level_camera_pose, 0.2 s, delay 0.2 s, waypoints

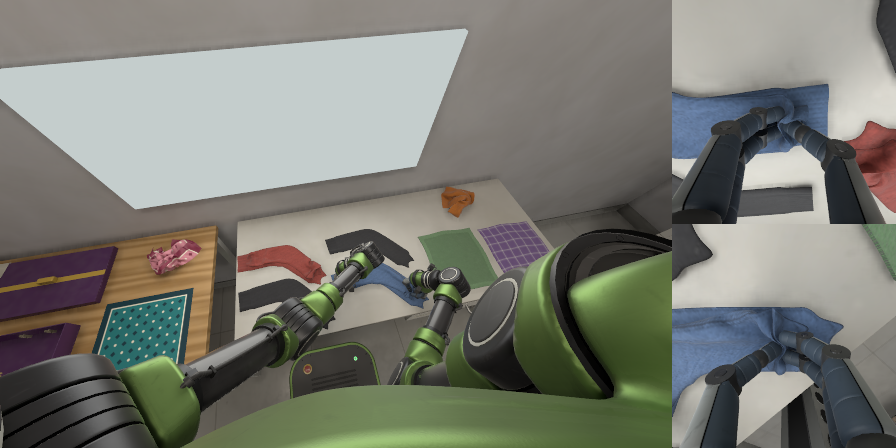R 308 927 279, 0 100 0, 82 0 -57, 0, tips 0 -11 144, 12 3 146, -12 5 145. L 41 926 323, 0 100 0, -100 0 -7, 0, tips 0 6 144, 12 -8 146, -12 -7 146. Base. Head -11 57. Camera 1750, 0 84 54, 100 0 0
R577732320500600500582500443000t500500500i500500500m500500500 L510731331500600500400500493000t500500500i500500500m500500500 B500500500 E500500

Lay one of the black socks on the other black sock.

R577732320500600500582500443044t500479502i500527501m500525502 L510732331500600500400500493044t500524501i500478501m500478500 B499500500
